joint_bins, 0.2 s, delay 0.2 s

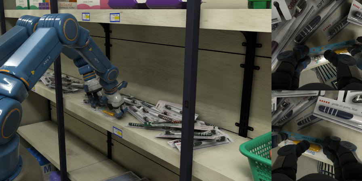R joints -39 60 -24 81 26 22 89, 597 122 35, 39 33 -86, 14 -94 -30, 31, tips 0 -28 116, 15 26 117, -15 26 117. L joints -5 50 -33 74 34 54 52, 602 257 32, 19 -33 -93, -6 -95 32, 31, tips 0 28 116, 15 -26 117, -15 -26 117. Torso joints 287. Camera -142 -961 449, 60 76 -24, 79 -62 0

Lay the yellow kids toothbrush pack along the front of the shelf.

127 123 127 131 127 130 128 72 128 128 128 128 128 128 128 128 128 128 125 127 128 126 131 129 72 128 128 128 128 128 128 128 128 128 128
